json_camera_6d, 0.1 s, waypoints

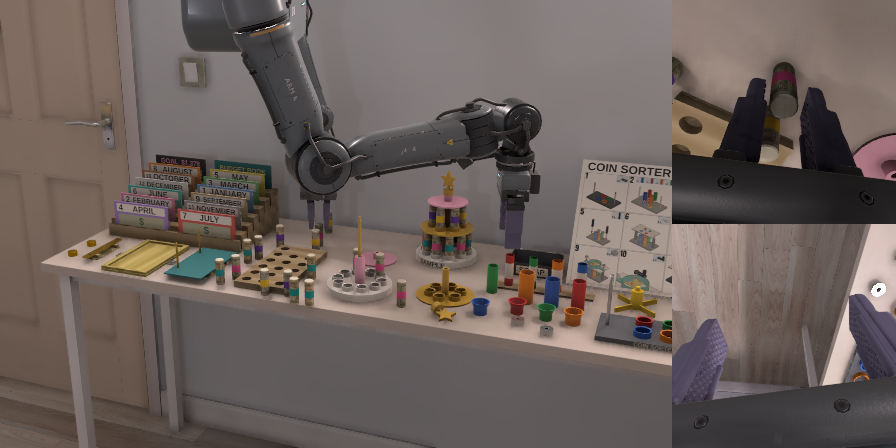R 318 15 1608, 1 95 32, 9 -32 94, 94. L -45 -1 2348, 0 95 32, 100 1 -4, 29. Base. Camera 824, -1 -95 -32
{"right": {"position": [0.318, 0.015, 1.608], "rotation": [-0.996, -0.024, 0.089, 0.092, -0.323, 0.942], "gripper": 0.094}, "left": {"position": [-0.045, -0.001, 2.348], "rotation": [0.044, -0.321, 0.946, 0.999, 0.011, -0.043], "gripper": 0.029}, "base": [0.000, 0.000, 0.000]}

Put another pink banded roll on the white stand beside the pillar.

{"right": {"position": [0.318, 0.015, 1.608], "rotation": [-0.996, -0.024, 0.089, 0.092, -0.323, 0.942], "gripper": 0.094}, "left": {"position": [-0.045, 0.003, 2.350], "rotation": [0.043, -0.325, 0.945, 0.999, 0.009, -0.042], "gripper": 0.029}, "base": [0.000, 0.000, -0.001]}
